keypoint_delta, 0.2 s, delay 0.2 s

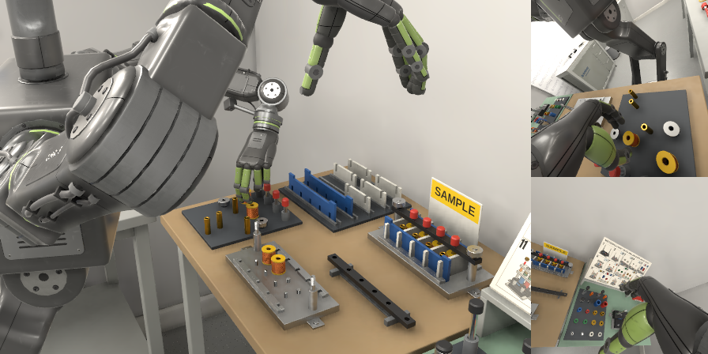R 101 208 679, 0 100 0, 99 0 11, 96, tips 15 -12 123, 21 106 124, 4 106 125, -13 107 122, -28 104 102. L -50 623 1232, 0 100 0, 40 0 92, 41, tips 15 -19 124, 24 -75 126, 6 -75 125, -10 -40 66, -21 -39 59. Base. Camera 1542, -1 43 90, 100 3 0

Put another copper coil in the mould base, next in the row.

R500500500500500500500500500t500500500 L500509498501500505498500497t500500500i500500500m500500500r500500499l500500499 B500500500
